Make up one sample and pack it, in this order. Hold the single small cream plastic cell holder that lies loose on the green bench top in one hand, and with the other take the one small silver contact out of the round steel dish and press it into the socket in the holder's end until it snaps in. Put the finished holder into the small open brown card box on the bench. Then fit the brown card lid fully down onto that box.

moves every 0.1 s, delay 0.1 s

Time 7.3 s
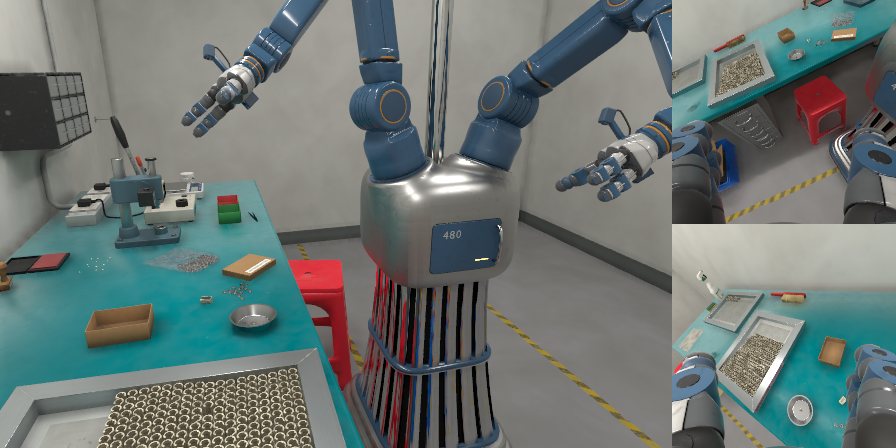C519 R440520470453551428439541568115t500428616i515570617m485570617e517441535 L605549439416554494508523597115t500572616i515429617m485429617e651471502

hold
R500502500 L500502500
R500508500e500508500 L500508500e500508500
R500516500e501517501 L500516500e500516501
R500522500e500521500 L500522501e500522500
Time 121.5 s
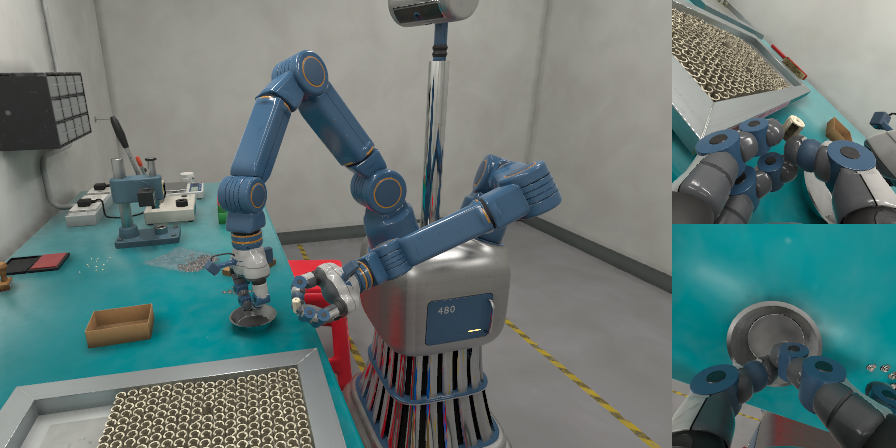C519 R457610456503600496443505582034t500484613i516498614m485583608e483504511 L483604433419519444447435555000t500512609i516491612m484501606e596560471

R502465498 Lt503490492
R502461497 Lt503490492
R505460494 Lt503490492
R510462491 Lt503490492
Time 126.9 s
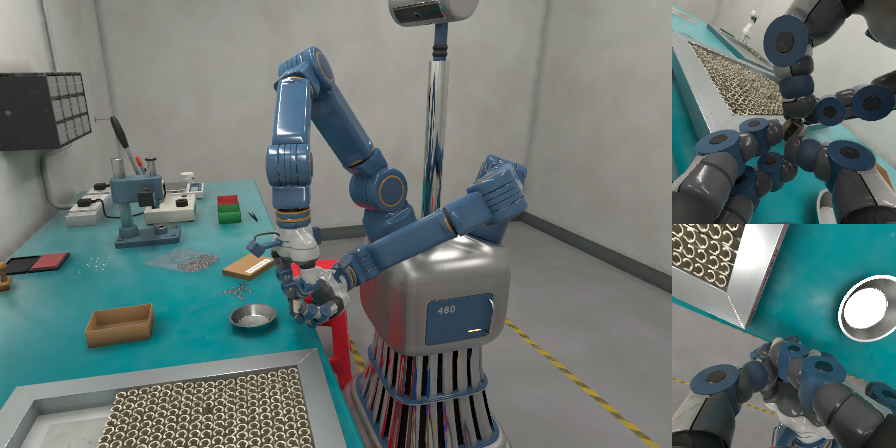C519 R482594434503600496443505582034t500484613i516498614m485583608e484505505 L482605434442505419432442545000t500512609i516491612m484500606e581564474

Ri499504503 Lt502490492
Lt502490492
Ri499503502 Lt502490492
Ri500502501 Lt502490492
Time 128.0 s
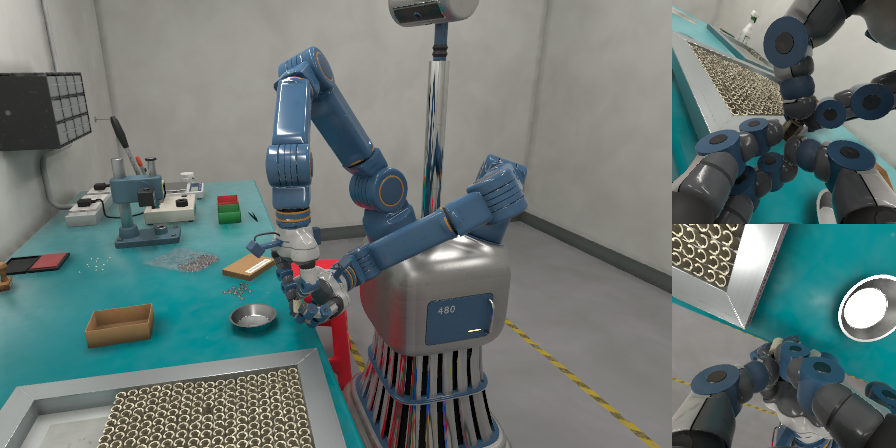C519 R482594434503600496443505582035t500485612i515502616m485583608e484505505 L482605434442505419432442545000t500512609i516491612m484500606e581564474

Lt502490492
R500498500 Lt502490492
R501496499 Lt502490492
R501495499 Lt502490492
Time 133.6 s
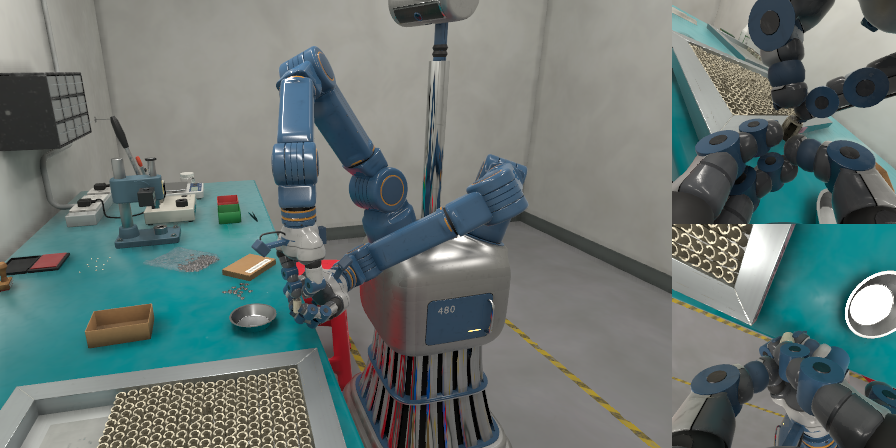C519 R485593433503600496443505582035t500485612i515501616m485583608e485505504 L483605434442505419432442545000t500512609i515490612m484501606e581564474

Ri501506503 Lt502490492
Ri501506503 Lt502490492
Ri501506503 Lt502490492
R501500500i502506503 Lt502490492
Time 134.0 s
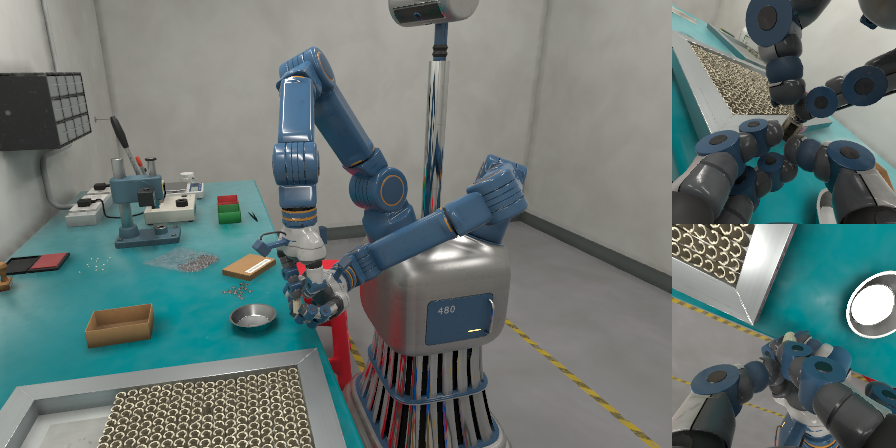C519 R485593432503600496443505582036t500485612i515504618m485583608e485505504 L482605434442505419432442545000t500512609i515490612m484501606e581565474

R501500499i502506503 Lt502490492
Lt502490492
R500500500i501504502 Lt502490492
Ri501502501 Lt502490492
Ri500499500 Lt502490492i494518482
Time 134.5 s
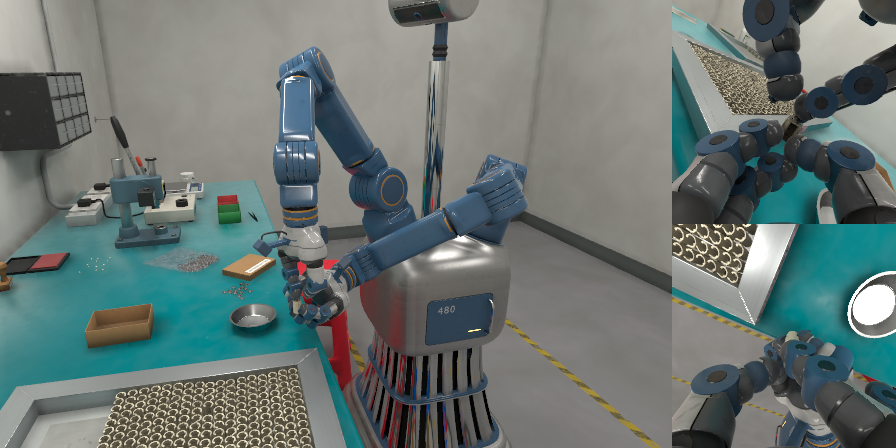C519 R485593432503600496443505582037t500485612i516506619m485583608e485505504 L482605434442505419432442545000t500512609i515490612m484501606e581564474

Ri500497499 Lt502491492
Ri500496498 Lt502491493
R499500502i500494497 Lt502491493
R499498502i499496498 Lt502490493
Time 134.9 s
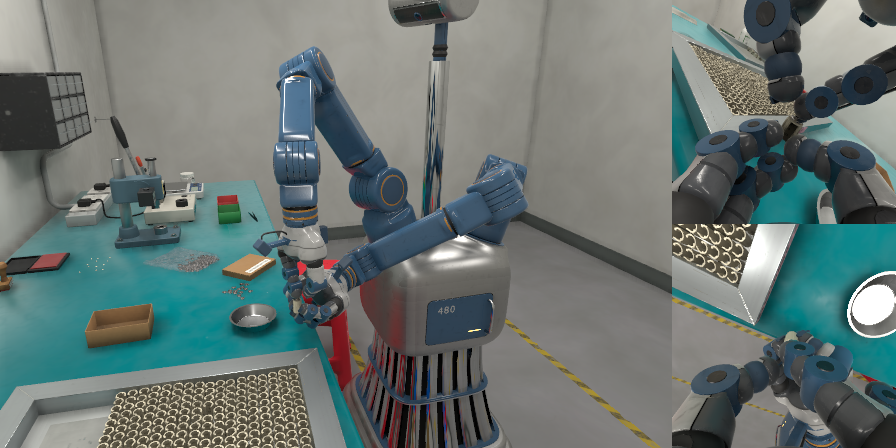C519 R485593432503600496443505582036t500485612i515505618m485583608e485505504 L482605434442505419432442545000t500512609i515490612m484501606e581564474

R500497501i499498499 Lt502490493
R502495502i499501501 Lt502490493
R504492504i500501500 Lt502491493
R504493504i501500500 Lt502491493
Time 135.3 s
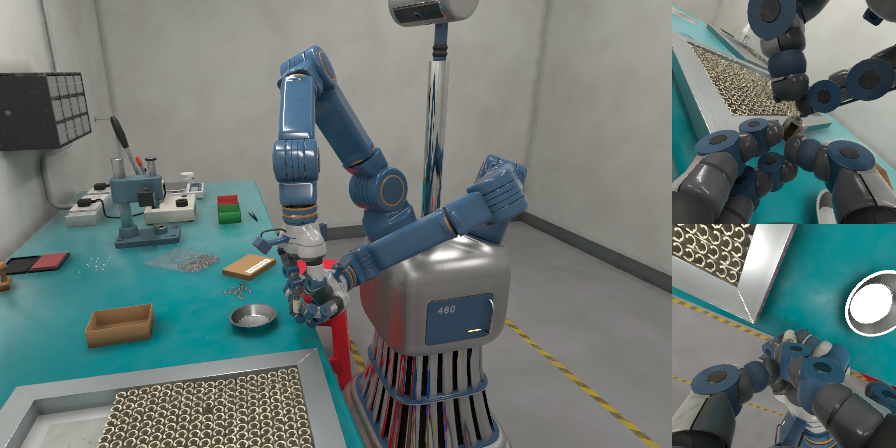C519 R485591433503600496443505582035t500485612i515502617m485583608e487504506 L482605434442505419432442545000t500512609i515490612m484501606e581564474

Lt502491493
R500499500 Lt502491493
Lt502491493
Lt502491493
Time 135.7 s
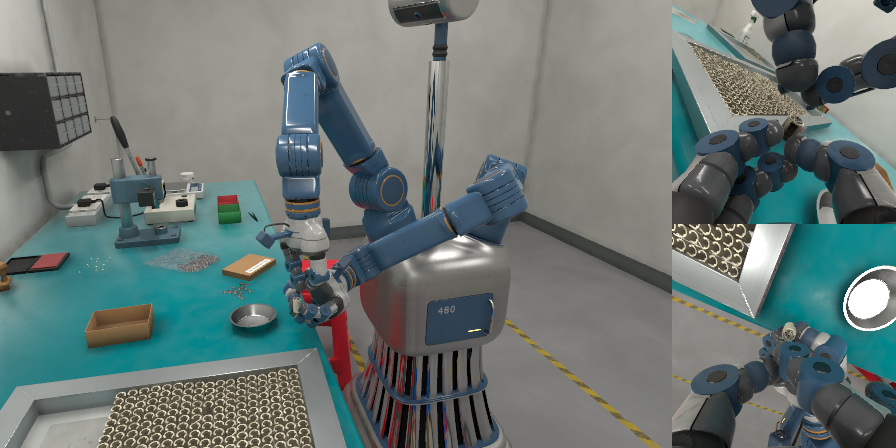C519 R486590434503600496443505582035t500485612i515501616m485583608e487503506 L482605434442505419432442545000t500512609i515490612m484501606e581564474

Lt502491493
R499497500t500492497i500507501m500468510 Lt502491493
R498489501t500490497i500519495m500441502 Lt502491493
R494479502i500521493m500445499 Lt502491493
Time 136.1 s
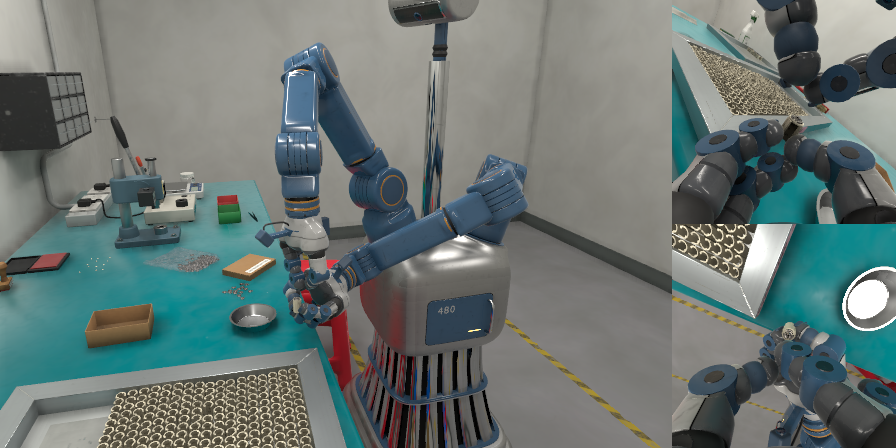C519 R486588434503600496443505582028t500480610i515504615m485559617e488503507 L482605434442505419432442545000t500512609i515490612m484501606e581564474

R486472502500501501500t500496498m500468495 Lt502491493
R475472502500502502500i500509496m500484494 Lt502491493
R461483502499503503500i500507500 Lt502491493
R451495503498503504500i500504500 L500500502501501498500t502491493
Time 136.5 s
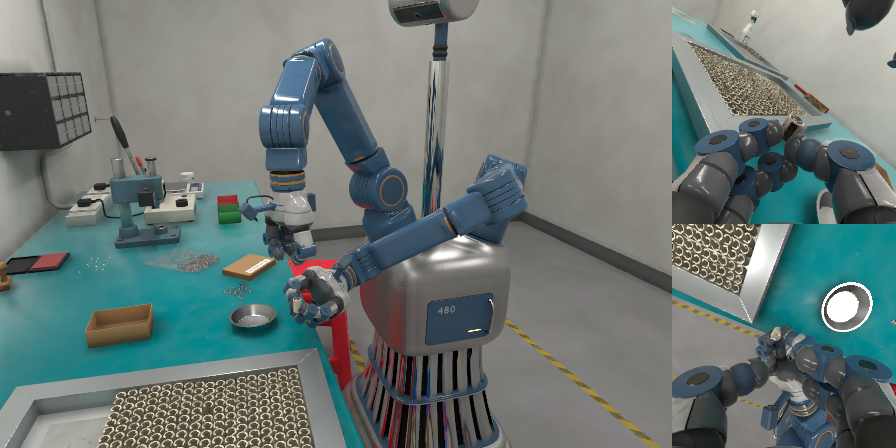C519 R475577435500600495445504584023t500476608i515519609m485525611e490501510 L483605434442505419432442545000t500512609i515490612m484501606e581564474

R448502503499504505500e486507500 L500499505504504493500t502491493
R449505504499504505500 L500498508506507488500t502491493
R449510506498505505500 L501499510506508486500t502491493
R451515509498505505500 L501499510507508485500t502491493
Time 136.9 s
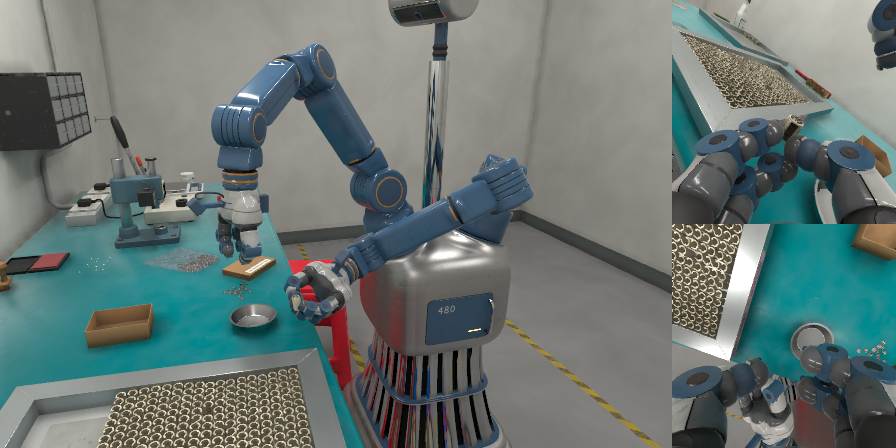C519 R452580436493600493451502587024t500476608i515522609m485523610e484504509 L483605437437520425428450547000t500512609i515490612m484501606e585556474

R453520511498504505500 L500499510507508485500t502491493
R456522512498504505500 L500499511507508486500t502491493
R462521511499504505500 L501499510507508486500t502491493
R469518510499503504500 L501499510507508486500t502491493
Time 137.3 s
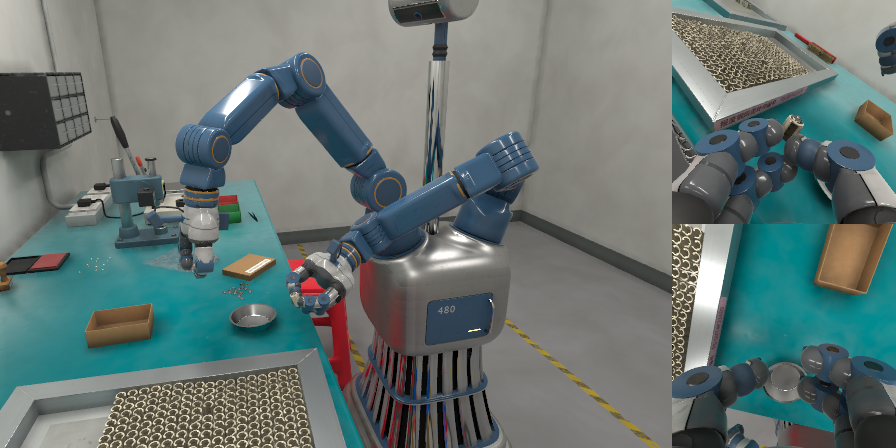C519 R432589441485599492456501590024t500476608i515522609m485523610e477509508 L483604441435542436424461552000t500512609i515490612m484501606e586544478

R477513507499502504500 L500499510507508485500t502491493
R484509505499502503500 L500499510507508485500t502491493
R492504503 L501500511507508486500t502491493
L501499510507507486500t502491493
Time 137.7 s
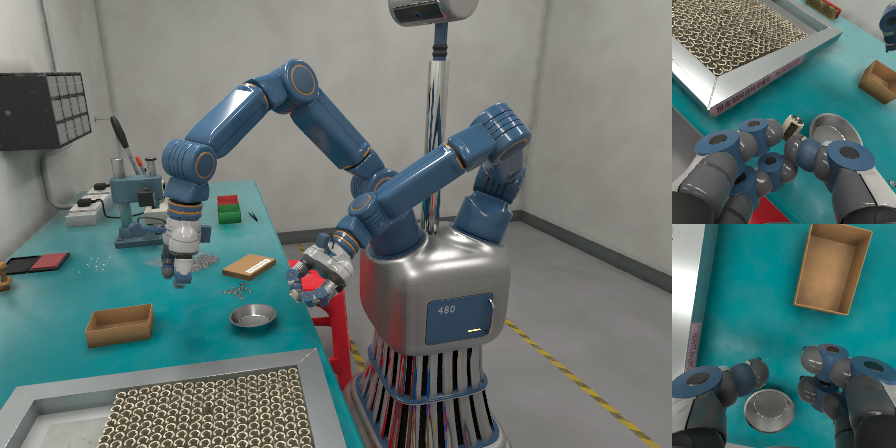C519 R425593444482598491458500591024t500476608i515522609m485523610e475511508 L483604446440561449423472558000t500512609i515490612m484501606e581531486

L499498509506507486500t502491493e486484518
L498498510506508487500t502491493e496500502
L500502511507508486500t502491493
L500503512508508485500t502491493i493518482
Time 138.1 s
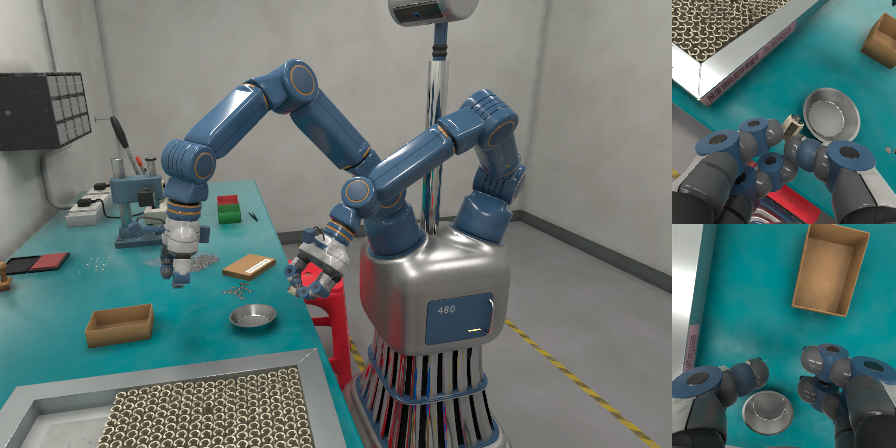C519 R425593444481598491458500591024t500476608i515522609m485523610e475511508 L483604450449577462426482565000t500512609i515490612m484501606e578529489

L498502513508508485500t502491493
L498502513507508486500t502491493
L499503512506508486500t502491493
L498503512507509485500t502491493
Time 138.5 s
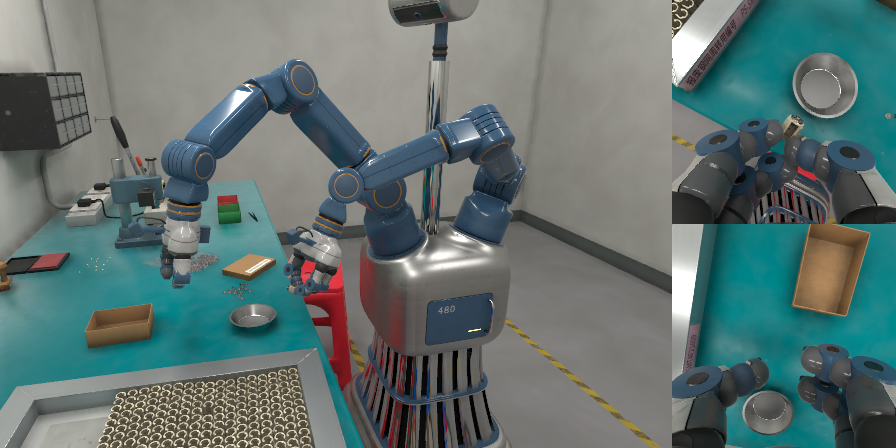C519 R425593444481598491458500591024t500476608i515522609m485523610e475511508 L482605455464590477431491572000t500512609i515490612m484501606e574536487

L497503512507509485500t502491493
L497504512506508486500t502491493
L497504513506508486500t502491493
L497506513507508486500t502491493
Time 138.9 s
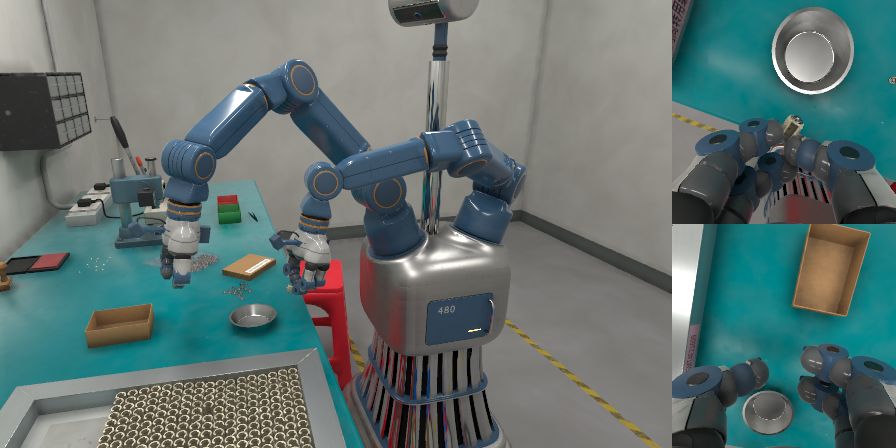C519 R425593444481598491458500591024t500476608i515522609m485523610e475511508 L481606461483598490440497580000t500512609i515490612m484501606e563544490

L497509512507507486500t502491493
L498513511506507487500t502491493
L499516507503505492500t502491493
L500516502t502491493
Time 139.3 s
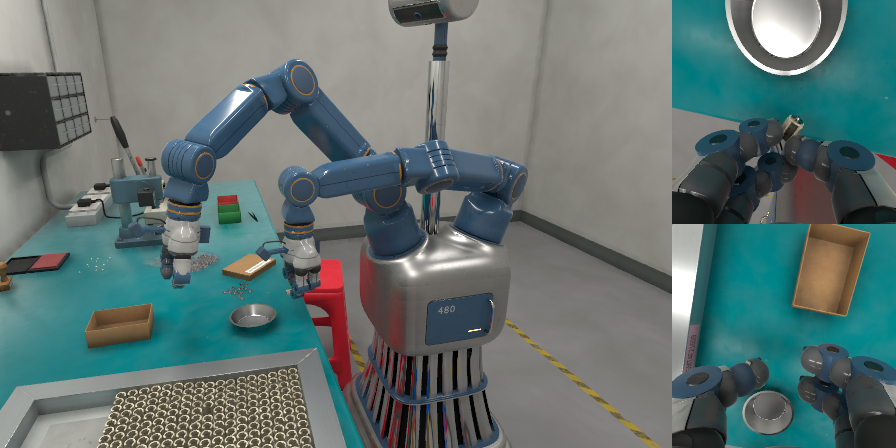C519 R425593444481598491458500591024t500476608i515522609m485523610e475511508 L480611465499600500448500585000t500512609i515490612m484501606e552553496

L501513500500500499500t502491493
L500510500t502491493
Lt502491493
L500501500t502491493
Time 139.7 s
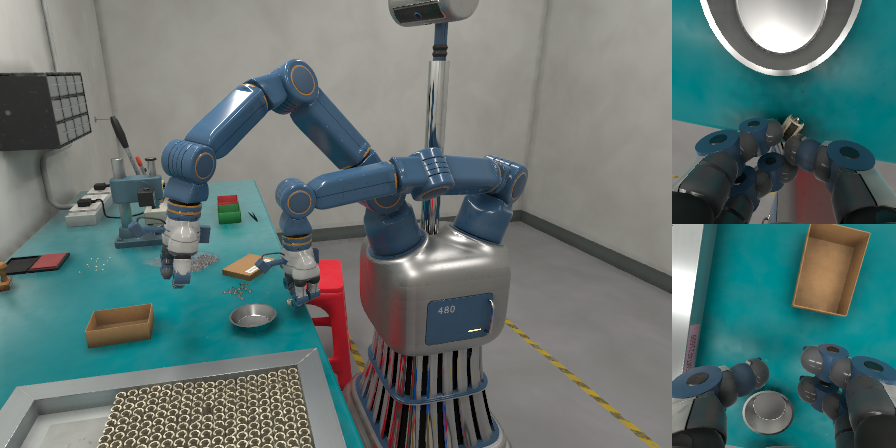C519 R425593444481598491458500591024t500476608i515522609m485523610e475511508 L480616465501600500448500586000t500512609i515490612m484501606e550558497

Lt502491493
Lt502491493
L500500500t502491493
L500503500t502491493
L500507500t502491493
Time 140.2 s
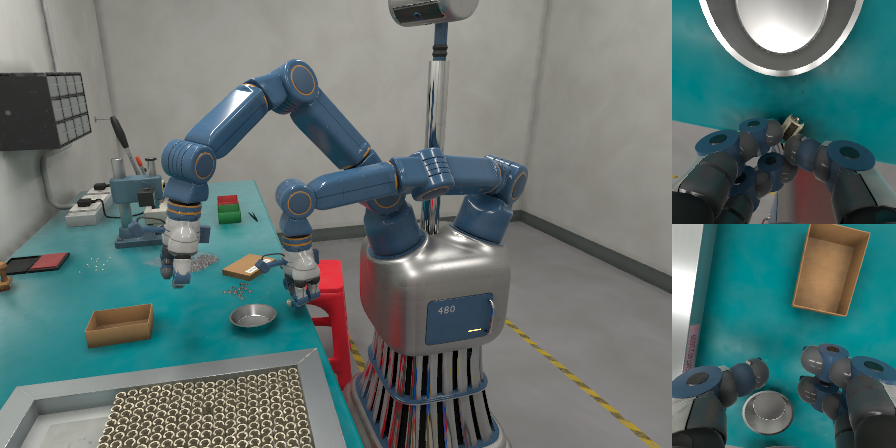C519 R425593444481598491458500591024t500476608i515522609m485523610e475511508 L480616465501600500448500585000t500512609i515490612m484501606e550558496

L500507500t502491493
L500505500t502491493
L500504501t502491493
Lt502491493
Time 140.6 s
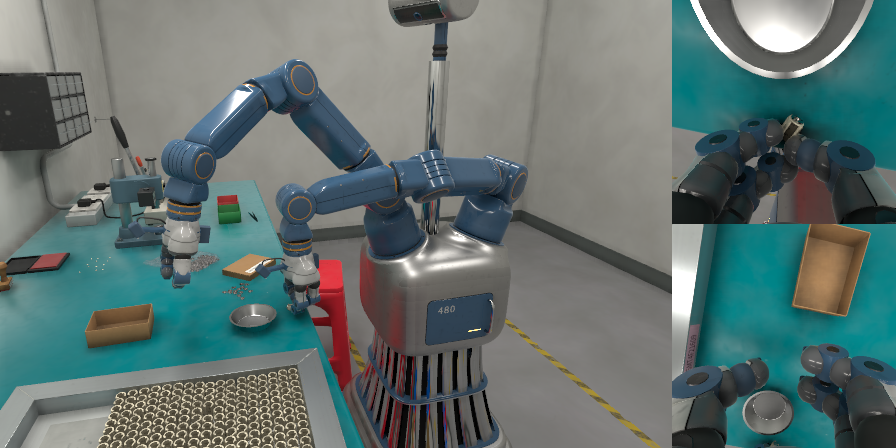C519 R425593444481598491458500591024t500476608i515522609m485523610e475511508 L480619465500600500448500585000t500512609i515490612m484501606e550559496

L500501500t502491493
Lt502491493
Lt502491493
Lt502491493
Lt501493495i495513489m501502498
Lt500498499i498505497m500501500
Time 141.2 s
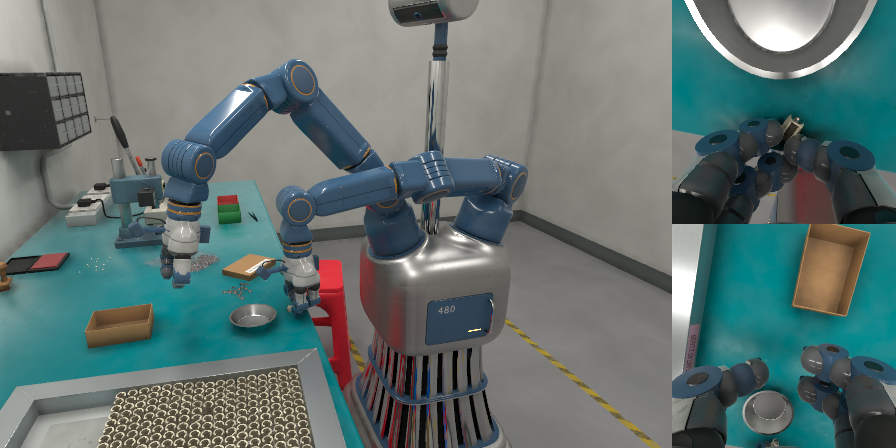C519 R425593444481598491458500591024t500476608i515522609m485523610e475511508 L480620465501600500448500585000t500512609i515490612m484501606e550559496

Lt500501500i500499499m500499500
Lt500502500i499496500m500499501
L500500500t500502500i499497498m500498501
Lt500503500i499496499m500498501
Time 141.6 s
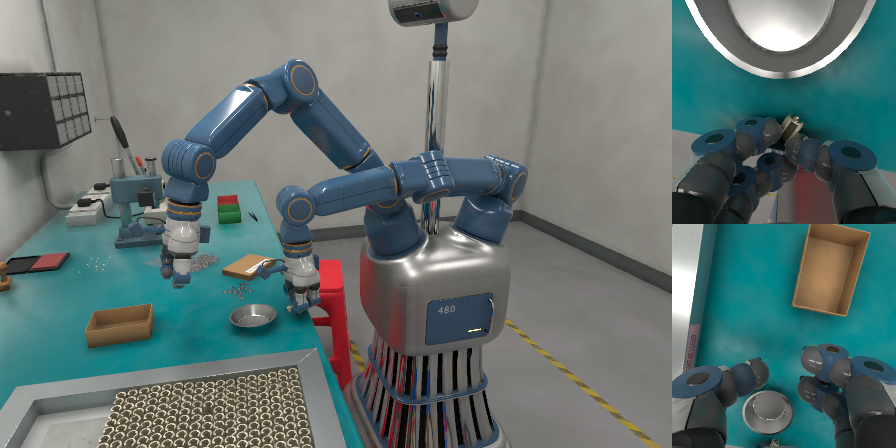C519 R425593444481598491458500591024t500476608i515522609m485523610e475511508 L480620465500600500448500586000t500513609i516487612m483500607e550559496

Lt500507500i499493498m501492502
Lt500512499i499488498m501482501
Lt500510499m501483502
Lt500506499i500494499
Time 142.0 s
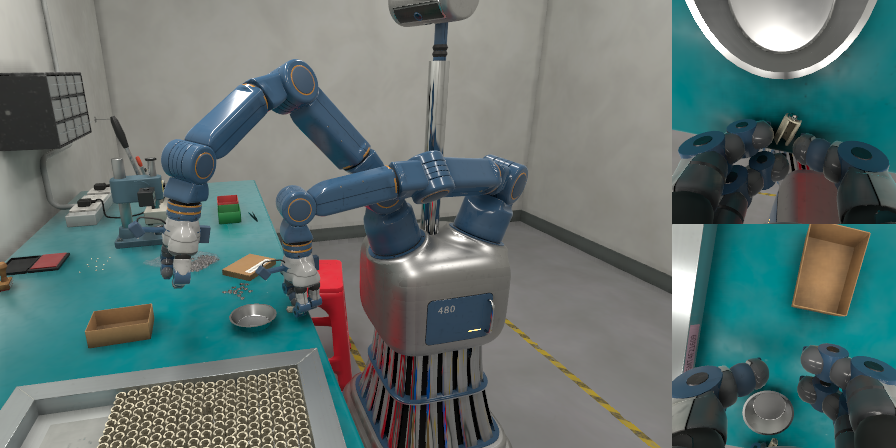C519 R425593444481598491458500591024t500476608i515522609m485523610e475511508 L480620465501600500448500585017t500523609i515479609m484488608e550559496

Li500498500m500490501
hold
Lm500495500
hold
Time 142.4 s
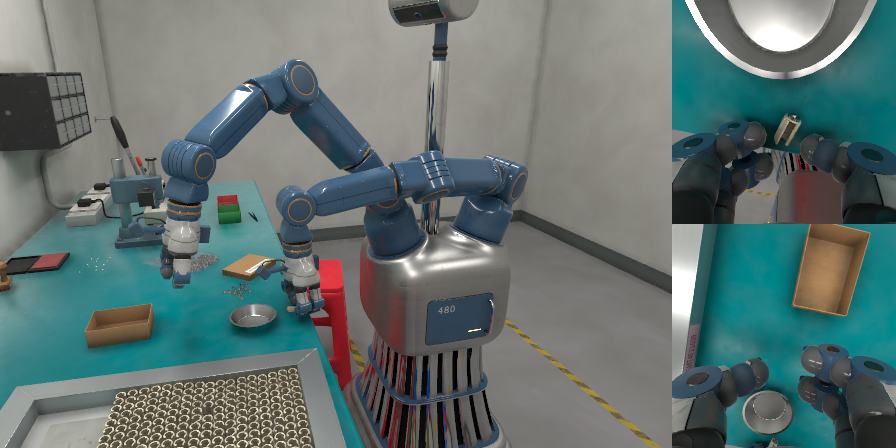C519 R425593444481598491458500591024t500476608i515522609m485523610e475511508 L480620465501600500448500585024t500525608i515477609m484479609e550559496

hold
L501494500
L502487500
L502480500
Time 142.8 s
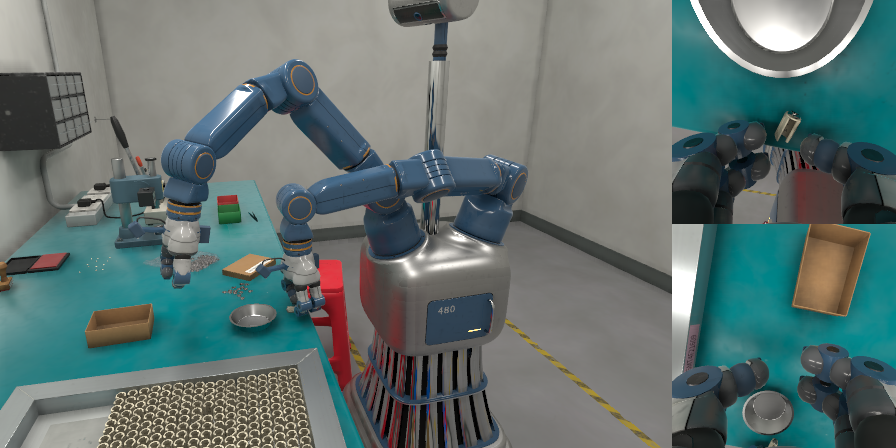C519 R425593444481598491458500591024t500476608i515522609m485523610e475511508 L480618465500600500448500585025t500525608i515477609m484477609e550559496

L505475500
L515470497498497503500
L528468493495495505500
L539474489494493507500e556452480
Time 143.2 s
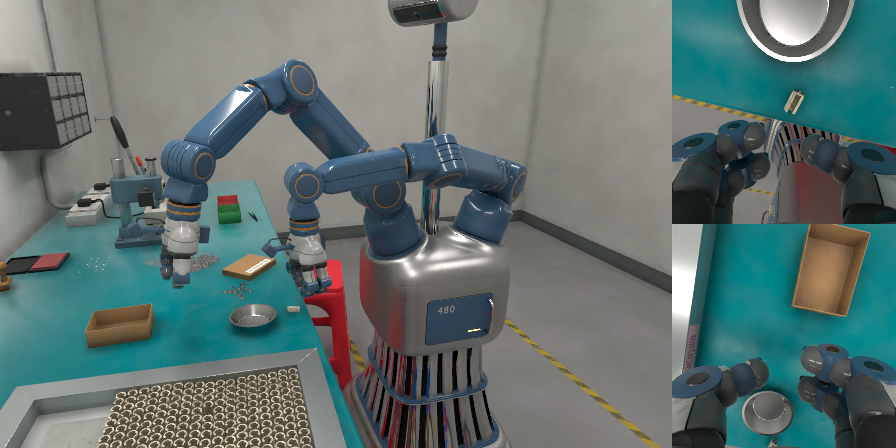C519 R425593444482598491458500591024t500476608i515522609m485523610e475511508 L485606464498600497446501584025t500525608i515477609m484477609e556550493

R501500501 L545482488493492508500
R509501504500499499500 L549485488492491509500
R520501508501499498500 L551486487492491510500
R532501513502498497500e513487509 L551486488492491509500
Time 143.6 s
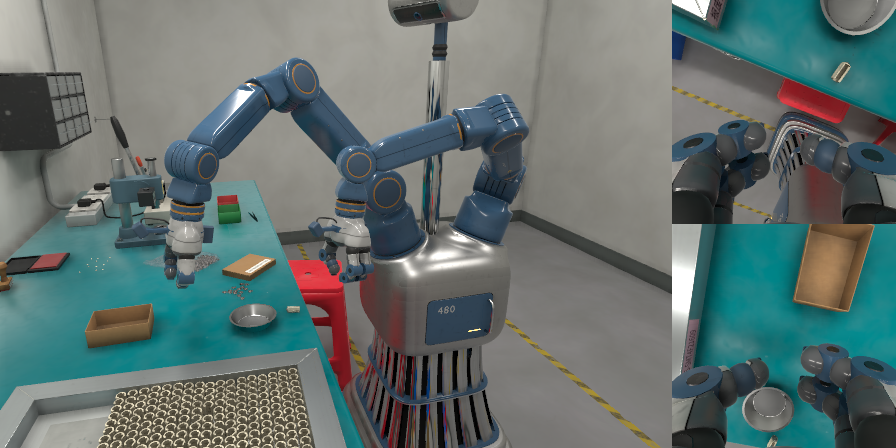C519 R429594446483598492458500591024t500476608i515522609m485523610e477509509 L508597458484597482434502575025t500525608i515477609m484477609e590526486

R540502516502498495500 L550487488492491509500
R543503519503498495500 L547487489493491509500
R546502519503497495500 L545488489493492508500
R547503518503497494500 L537490491494493506500
